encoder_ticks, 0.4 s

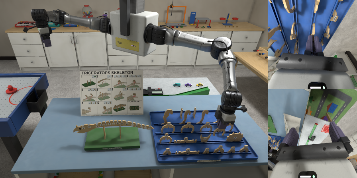R joints 106 68 -89 107 -80 102 -116, 463 -388 420, 0 0 -100, -40 -91 0, 94. L joints 93 98 -120 77 96 -63 -76, 274 749 135, 0 0 -100, 81 59 0, 5. Torso joints 452. Base. Camera 1126 765 813, -70 -47 -53, -56 83 0
3251,2824,1030,3271,1142,3214,732,94,3101,3162,680,2925,3144,1333,1182,5,452,0,0,2048

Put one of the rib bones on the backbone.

3252,2824,1030,3271,1142,3214,732,94,3120,3192,824,3058,3069,1174,1212,0,452,0,0,2048
